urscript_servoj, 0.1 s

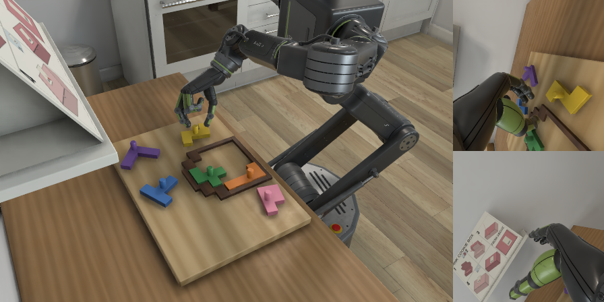R joints 129 25 -95 126 -148 80 14, 461 47 411, 60 80 6, 80 -60 -4, 96, tips 15 -12 123, 21 106 124, 4 106 125, -13 107 122, -28 104 102. L joints 115 42 -111 128 55 -84 64, 464 186 98, 16 44 -88, -96 27 -4, 31, tips 14 -23 124, 24 -70 125, 6 -70 125, -10 -40 66, -22 -39 59. Torso joints 286. Camera 679 983 719, -26 -71 -66, -94 34 1
servoj([2.2454, 0.4428, -1.6587, 2.1940, -2.5792, 1.3914, 0.2455]) # right
rq_move(0) # right
set_thumb([0.015, -0.012, 0.123]) # right
set_index([0.021, 0.106, 0.124]) # right
set_middle([0.004, 0.106, 0.125]) # right
set_ring([-0.013, 0.107, 0.122]) # right
set_little([-0.028, 0.104, 0.102]) # right
servoj([2.0051, 0.7358, -1.9448, 2.2262, 0.9615, -1.4706, 1.1238]) # left
rq_move(171) # left
set_thumb([0.014, -0.023, 0.124]) # left
set_index([0.024, -0.070, 0.125]) # left
set_middle([0.006, -0.070, 0.125]) # left
set_ring([-0.010, -0.040, 0.066]) # left
set_little([-0.022, -0.039, 0.059]) # left
set_torso([0.286])

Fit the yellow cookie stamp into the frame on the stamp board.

servoj([2.2458, 0.4428, -1.6583, 2.1934, -2.5783, 1.3904, 0.2445]) # right
servoj([1.9896, 0.6594, -1.9380, 2.2235, 0.9536, -1.4524, 1.1449]) # left
rq_move(172) # left
set_middle([0.006, -0.071, 0.125]) # left
set_ring([-0.010, -0.041, 0.066]) # left
